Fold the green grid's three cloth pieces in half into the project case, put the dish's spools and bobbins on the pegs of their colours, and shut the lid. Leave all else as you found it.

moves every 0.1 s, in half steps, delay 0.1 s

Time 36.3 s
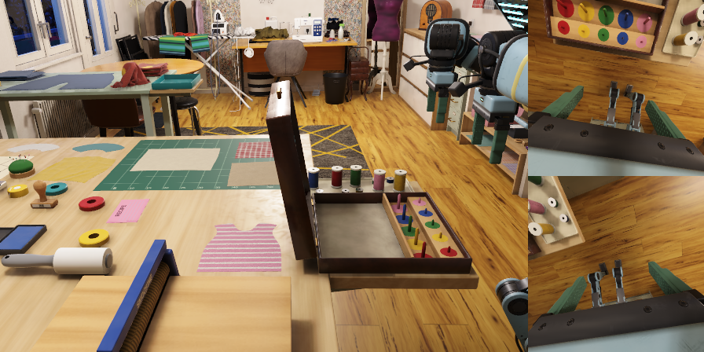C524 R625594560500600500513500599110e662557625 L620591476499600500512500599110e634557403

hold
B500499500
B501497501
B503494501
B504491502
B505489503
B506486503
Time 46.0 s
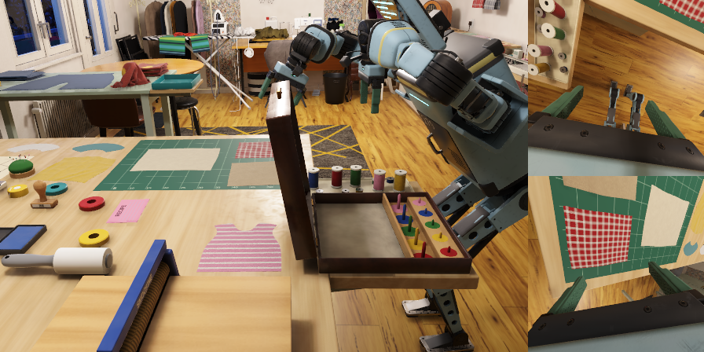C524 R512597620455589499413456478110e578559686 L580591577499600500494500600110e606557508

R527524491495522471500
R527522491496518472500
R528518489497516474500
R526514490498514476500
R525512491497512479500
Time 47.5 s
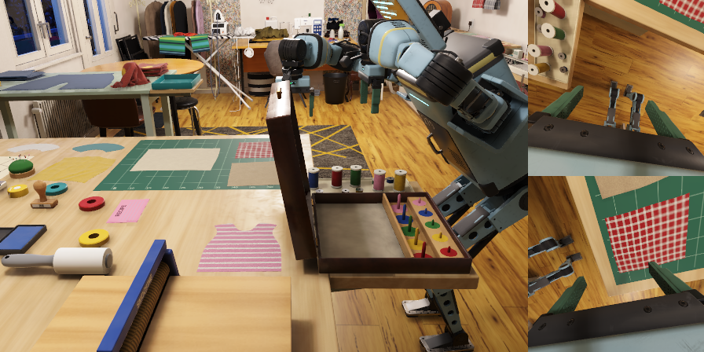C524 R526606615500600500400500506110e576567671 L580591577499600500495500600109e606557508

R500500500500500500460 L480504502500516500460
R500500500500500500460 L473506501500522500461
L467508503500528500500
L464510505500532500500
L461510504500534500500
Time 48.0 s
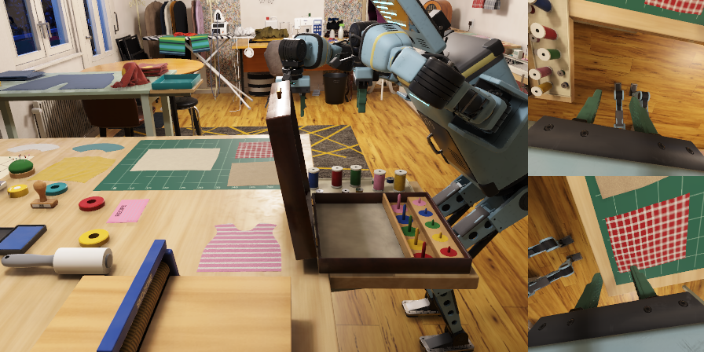C524 R526606615500600500400500506050e576567671 L572593578500600500518500598050e602561510

L460510502501534502500
L463510503501534502500
L463510503500532500500e486506515
L461510504500532500500
L461510504501534502500
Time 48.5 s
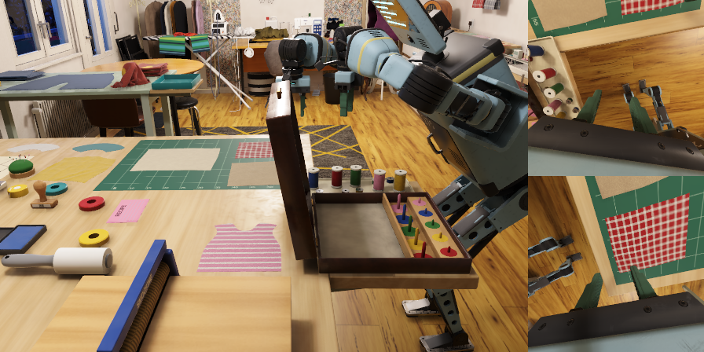C524 R526606615500600500400500506050e576567671 L561596578500600500548500588050e597564514

L461510504501534502500
L461510504500534500500
L461510504498534501500
L463510503498534501500e488506516
L461510504501532502500e490494519
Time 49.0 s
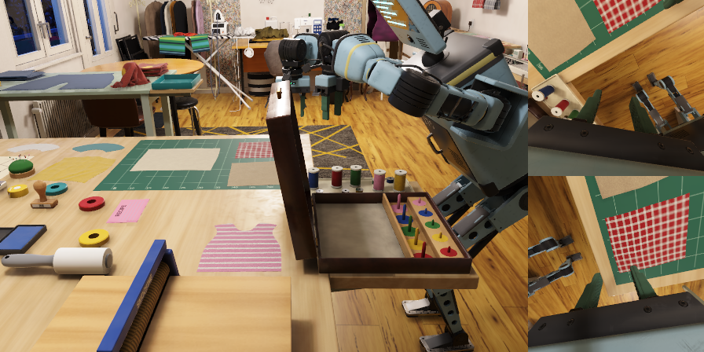C524 R526606615500600500400500506050e576567671 L552599579500600500572500569050e594567518

L461510504501532502500e494490517
L461510504501534502500e490496519
L461508504500534500500e489504520
L460510502500534500500e484508525
L460510502501534502500e484506525
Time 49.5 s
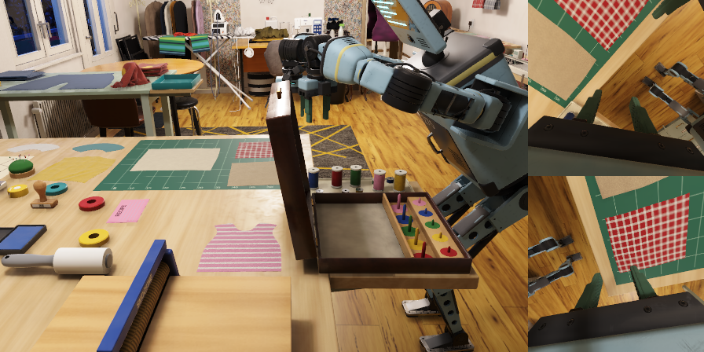C524 R526606615500600500400500506050e576567671 L540602580500600500592500540050e590567525

L463510503501534502500
L463510503499532503500
L461512504498532501500
L461510504500532500500
L465508504501530502500
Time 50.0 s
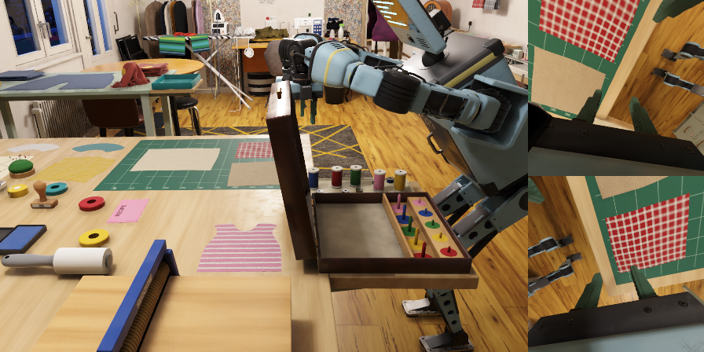C524 R526606615500600500400500506050e576567671 L529605581501600500600499509050e586569533

L471506502501524502500
L480504502500518500500
L487504501498512501500
hold
L497502499500502500500
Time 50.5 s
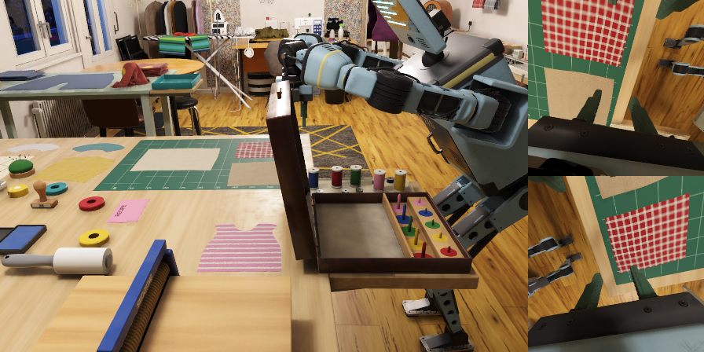C524 R526606615500600500400500506050e576567671 L524606581500600500600500494050e584570537

L500500500
hold
hold
hold
B502500500
B509500500
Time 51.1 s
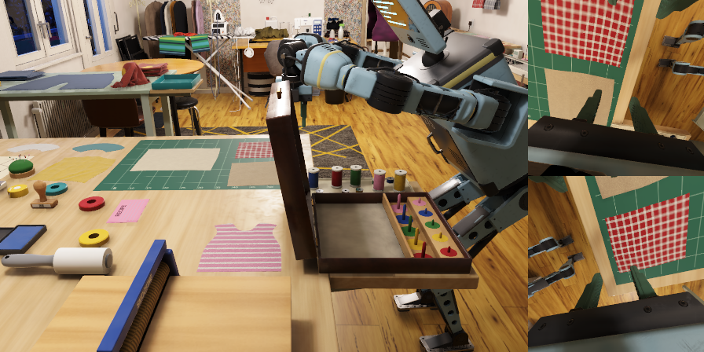C524 R526606615500600500400500506050e576567671 L524606581500600500600500494050e584570537

R497502499 B519499500
B530499499
B539499499
B547499499
B554498499
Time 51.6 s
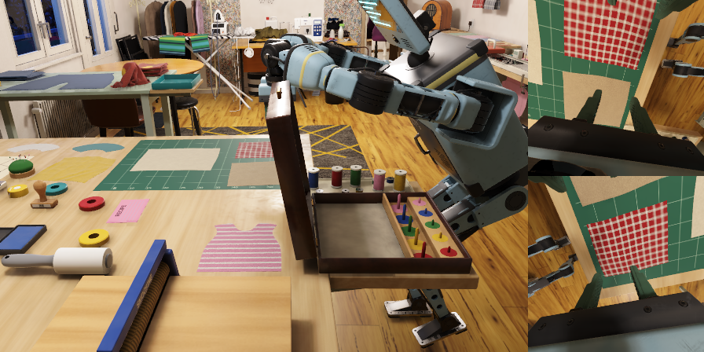C524 R508606615500600500400500506050e559567671 L506606581500600500600500494050e566570537

B559498499
B563498499
B566498499
B566498499
B566498499
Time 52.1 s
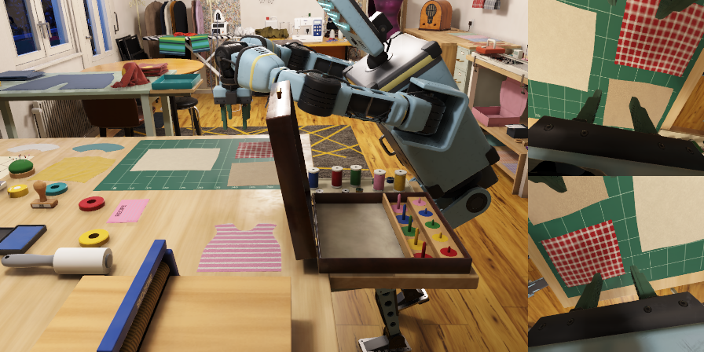C524 R473606615500600500400500507050e524567670 L471606581500600500600500493050e531570537

B564498499
B559498499
B554499499
B548499499
B540499499
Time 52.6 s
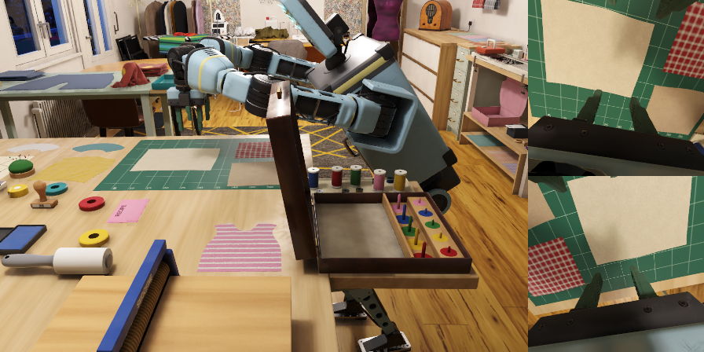C524 R443606615500600500400500507050e497567670 L441606581500600500600500493050e504570536

B531499500
B522499500
B512500500
hold
hold
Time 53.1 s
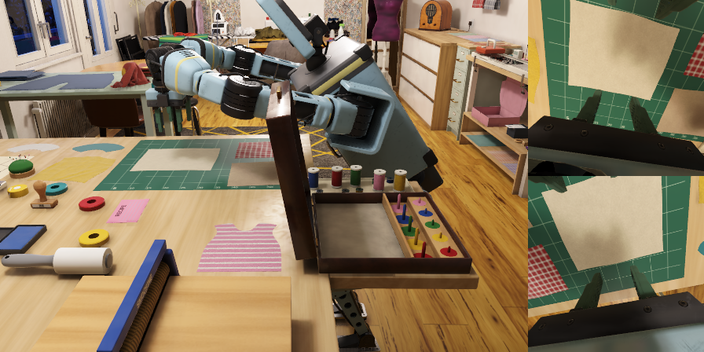C524 R430606615500600500400500507050e482567670 L428606581501600500600499493050e488570536

hold
hold
hold
R500500500
hold
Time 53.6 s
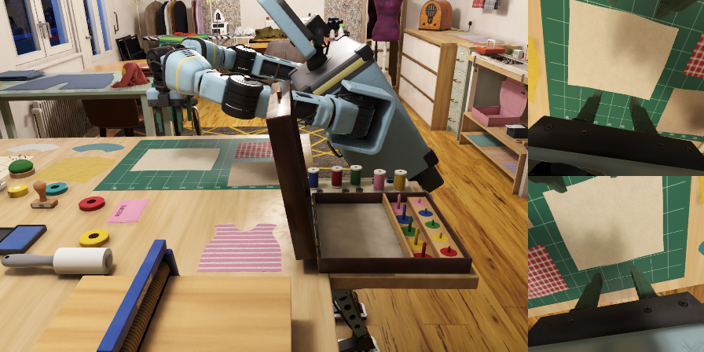C524 R431606615500600500400500507050e482567670 L428606581500600500600500493050e488570536

hold
hold
R499508498 L499508498
R499520498 L499518498
R498534497 L498534497
R497544495 L497546495
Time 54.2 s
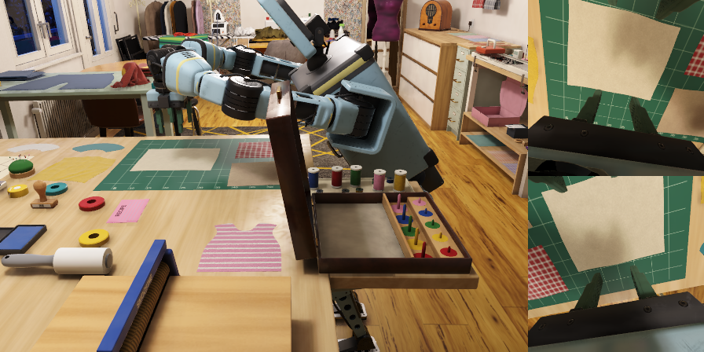C524 R431608614500600500400500507050e481568670 L428608581500600500600500493050e488571536

R498550492 L496550493
R499548494 L496548493
R499548494 L497548495
R497550495 L497550495
R497550495e496518500 L496548493e502520487
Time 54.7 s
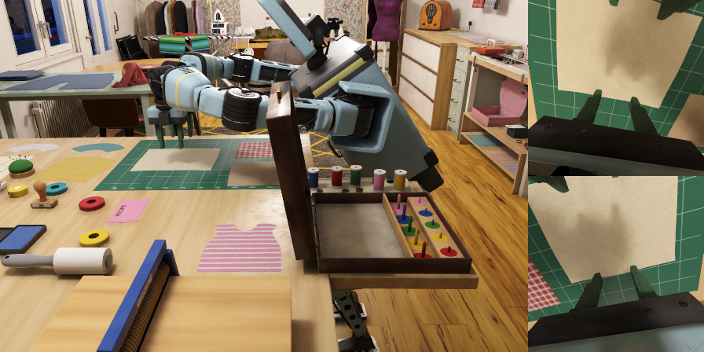C524 R430621613500600500400500507050e480575671 L428621579500600500600500493050e487579532

R497546495 L497546495e503518489
R499534494 L498536497e500514496
R500524496 L499524498
R499510498 L499510498
hold
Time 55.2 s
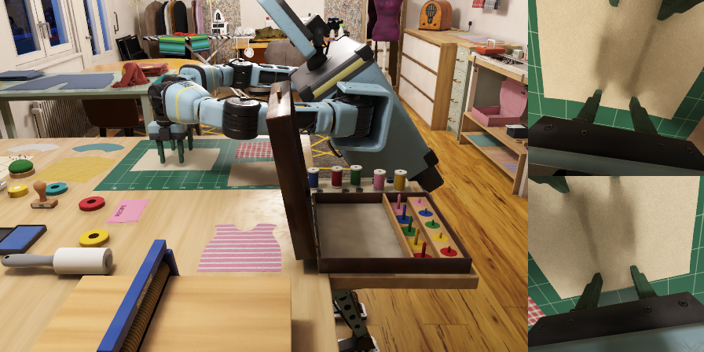C524 R429632611500600500400500508050e479580670 L427632578500600500600500493050e487583530

R500500500 L500500500
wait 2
R500504500 L500502500
R500506500 L500506500
R500506500 L500508500
R500506500 L500508500
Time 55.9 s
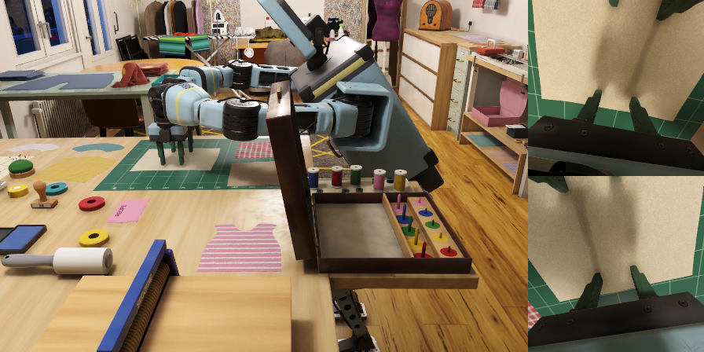C524 R429633611500600500400500507050e479580670 L427633578500600500600500493050e487584530

R500506500 L500506500
R500508500 L500506500
L500508500
L500508500
R500506500 L500508500
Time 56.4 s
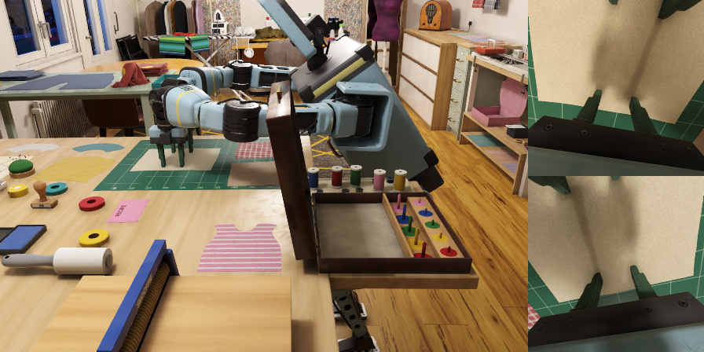C524 R429633611500600500400500508050e479581670 L427635578500600500600500493050e487585530

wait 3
R500508500
hold
hold
R500508500500500500495 L498510501502500499495
hold
L500508500
hold
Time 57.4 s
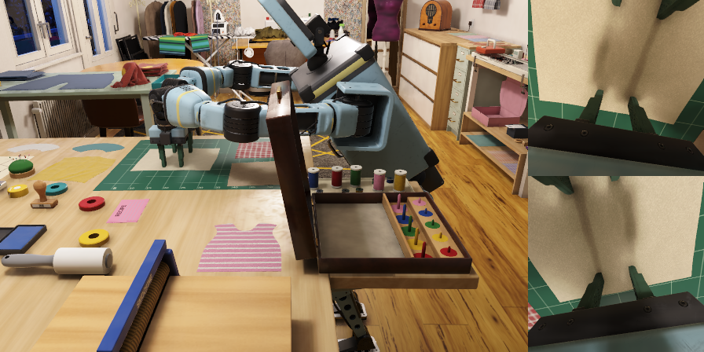C524 R430633611500600499400500508045e479581671 L427635578500600500600500493045e487585530

R498508501501500502495 L499508498500500500495
hold
hold
R498508501502500499500 L499510498
R498508501502500499495 L499510498500500500495
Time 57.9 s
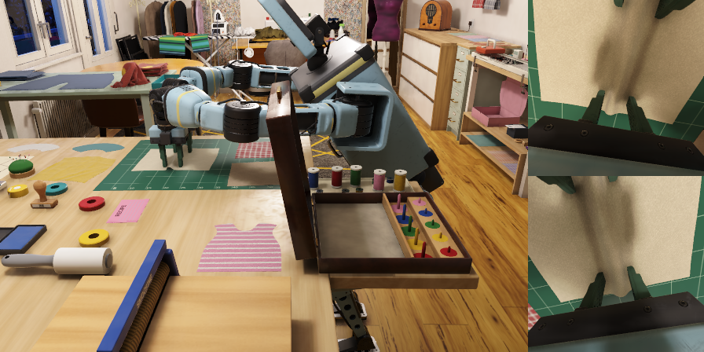C524 R430633611500600500400500508040e479581671 L427635578500600500600500493040e487585530

hold
hold
L497508499
R498508501500500500495 L497508499500502500495
hold
L500510500500500500500
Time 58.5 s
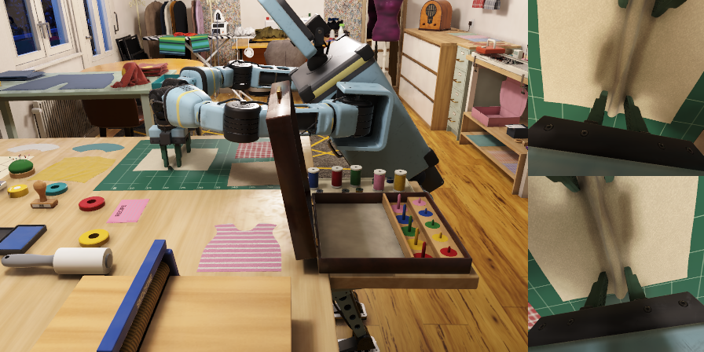C524 R430633611500600499400500507031e478581671 L427635578500600500600500492030e487585530

hold
hold
hold
L499508498
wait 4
L499510498
hold
hold
R497510502
hold
hold
R498508501
hold
hold
L499508498
hold
hold
hold
L499510498
hold
hold
hold
R496510500
hold
R498508501
hold
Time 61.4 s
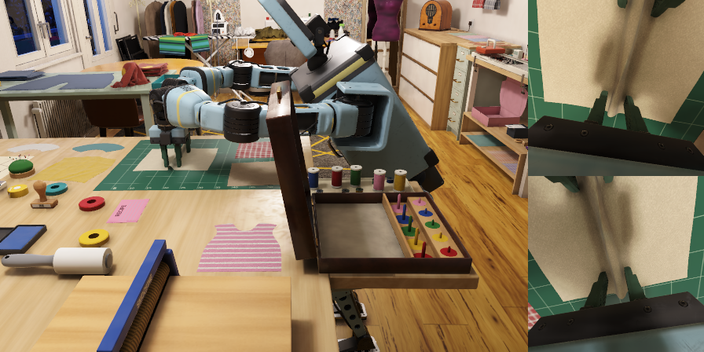C524 R430633611500600499400500507031e478581671 L427635578500600500600500492030e487585530

hold
L499508498
hold
R498510501
hold
R498508501 L499510498
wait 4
R498510501
L499508498
hold
R498508501
L500510500
hold
hold
hold
R498510501503500501495 L499508498499500498495
hold
R497508502500500500497
R497508502500500500490 L498510501
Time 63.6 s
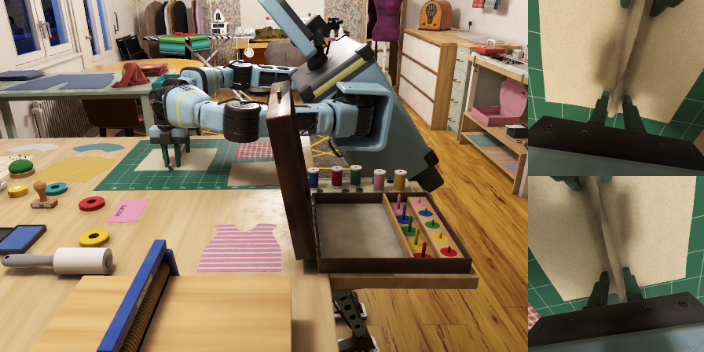C524 R430633611500600500400500507023e478581671 L427635578500600500600500492025e487585530

R497508502500500500497 L498510501500500500495
hold
hold
R497510499 L499508498
hold
R498508501
L500510500
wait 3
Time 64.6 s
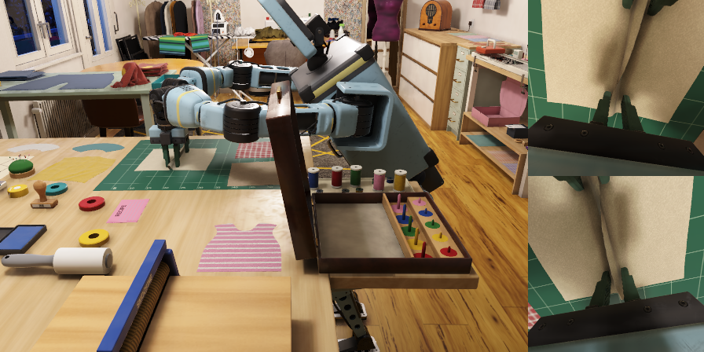C524 R430633611500600499400500507020e478581671 L427635578500600500600500492020e487585530

L499508498
R498510501
hold
R498508501 L500510500
hold
hold
hold
L499508498
R498510501
hold
R498508501
L500510500
hold
hold
R498510501
L499508498
hold
R498508501
L500510500
hold
hold
L499508498
hold
R498510501
hold
R498508501 L500510500
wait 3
R498510501 L499508498
hold
R498508501
hold
L500510500
hold
R498510501
L499508498
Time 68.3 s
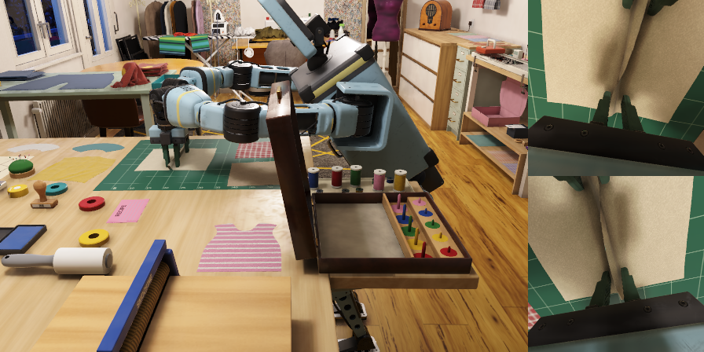C524 R430633611500600499400500507020e478581671 L427635578500600500600500492020e487585530

hold
R498508501
L500510500
R498508501503502501495 L500510500502500499495
hold
R497510499 L499508498500500500497
R496510500500500500500 L497508499500500500492
R498508501500500500495 L497510499500500500497
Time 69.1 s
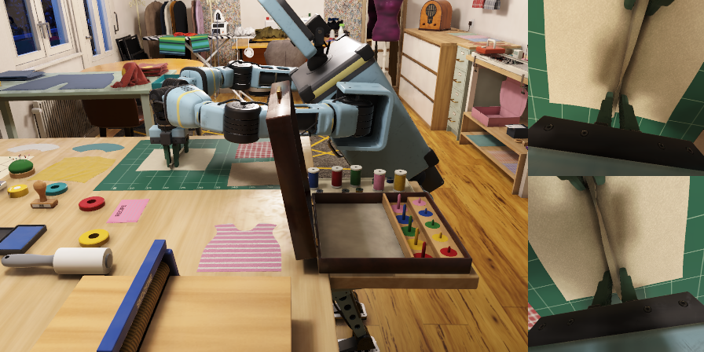C524 R430633611500600500400500508015e478581671 L427635578499600500600501492007e487585530

hold
hold
L500508500
R497510502502500499497 L500508500499500498497
hold
R498508501
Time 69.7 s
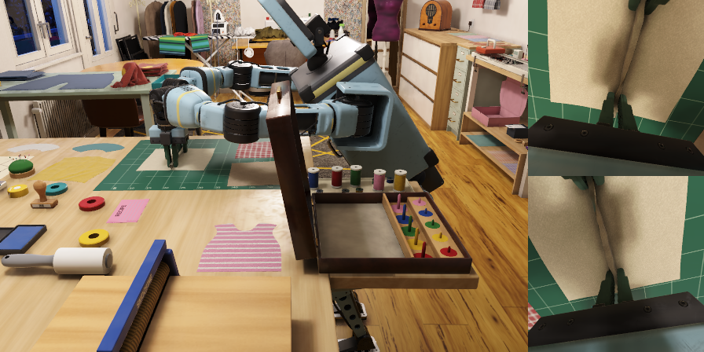C524 R430633611500600500400500508007e478581671 L427635578500600500600500492006e487585530

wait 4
R497510502 L497510499
hold
hold
R498508501
L500508500
hold
R497510502
hold
R498508501
L497510499
hold
hold
R497510502 L500508500
hold
hold
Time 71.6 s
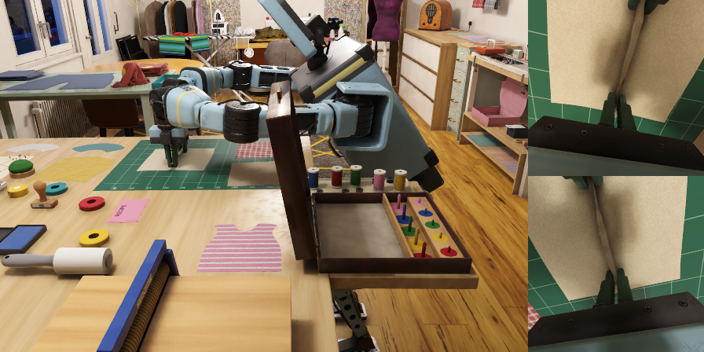C524 R430633611500600500400500508007e478581671 L427635578500600499600500492006e487585530

R498508501
L500510500
hold
L500510500502500499500
R498510501
L500508500
hold
R498508501
L500510500
hold
hold
L499508498
R498510501
hold
R498508501 L500510500
hold
hold
R498510501
L500508500
hold
R498508501
hold
L500510500
hold
hold
L499508498
R498510501
hold
L500510500
R498508501
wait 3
R498510501
L500508500
R498508501500500500500
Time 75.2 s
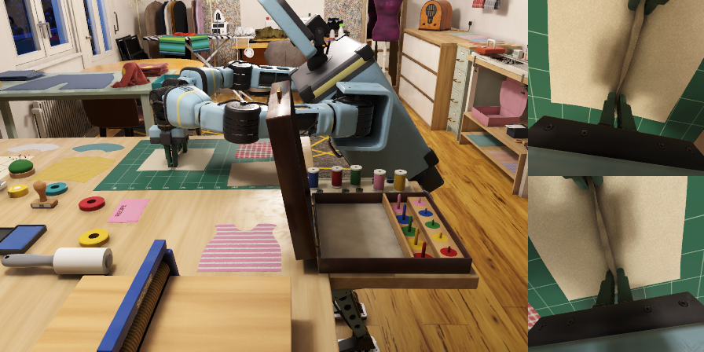C524 R430633611500600500400500508007e478581671 L427635578500600500600500492006e487586530

hold
hold
R498504501 L499504498
R498500501 L499500498
R498490501 L500492500
R498480501 L500482500
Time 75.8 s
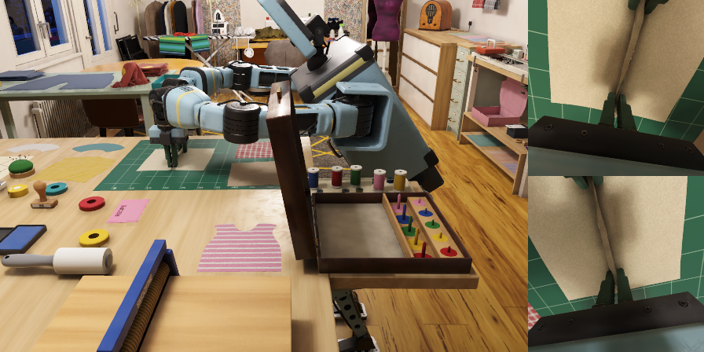C524 R430633611500600500400500508007e478581671 L427635578500600500600500492006e487586530

R500474500 L500472500
R500470500 L500468500
R500470500 L498470501
R500468500 L498470501
R499468498 L500468500
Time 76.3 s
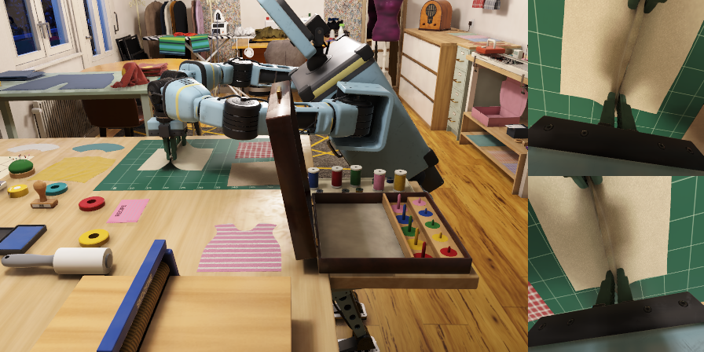C524 R430626612500600500400500508007e479578670 L427628578500600500600500492006e487582531

R499468498 L500468500
R500470500 L500470500
R498470501 L500468500
R500470500 L500468500
R500468500 L500470500
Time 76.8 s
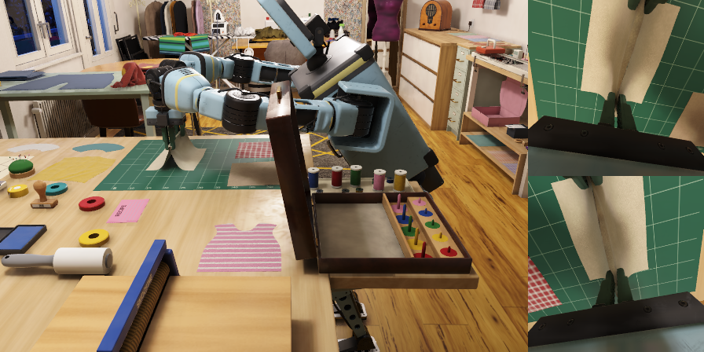C524 R429617611500600500400500508007e480574668 L427619578500600500600500493006e487578532

R500468500 L500470500e500476509
R500468500 L500468500
R500470500 L500468500
R500470500 L500470500
R499468498 L500470500
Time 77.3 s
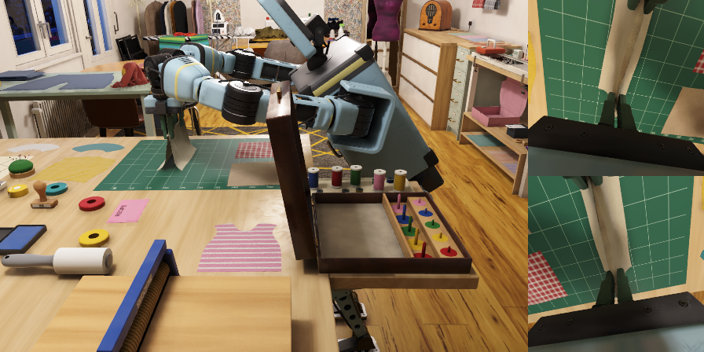C524 R429609611500600500400500507007e482570666 L427610578500600500600500493006e488573534

R500468500 L500470500
R500474500 L500472500
R500478500 L500478500
R500484500 L499484498
R500490500 L499488498
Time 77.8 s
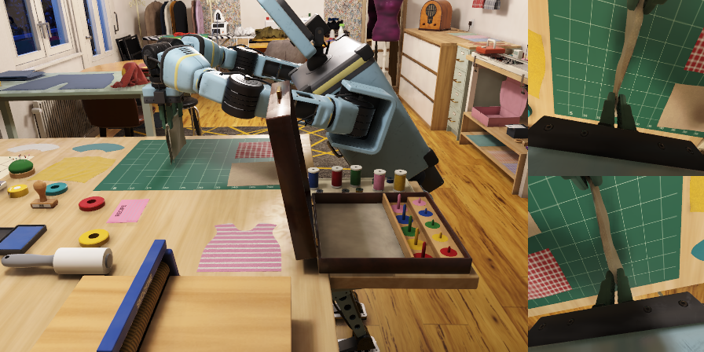C524 R429601611500600500400500507007e484567662 L427602578500600501600500493006e488570537

R500496500
R500498500
hold
hold
hold
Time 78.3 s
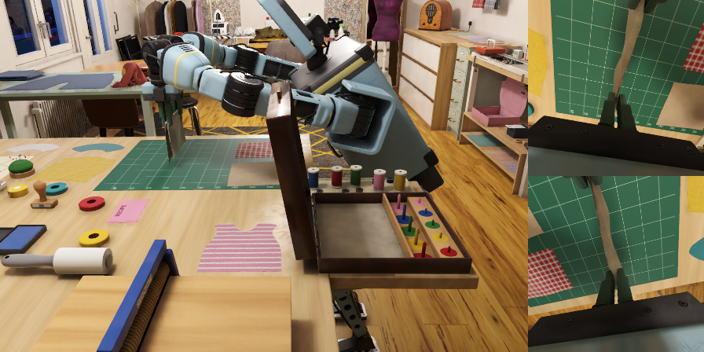C524 R429599611500600500400500507007e484566661 L427601578500600500600500493006e488569537

B498500500
B492501499
B483503497
B474504496
B467505496
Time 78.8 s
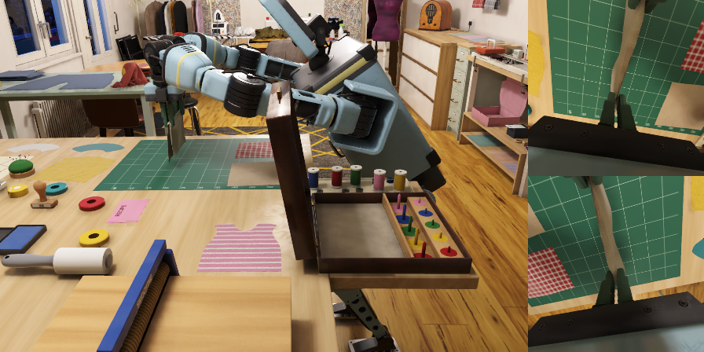C524 R432600612500600500400500508007e488566661 L429601578501600500600499492006e492569537

L503498501 B460506495
B454507493
B448508492
B442509492
B438510492
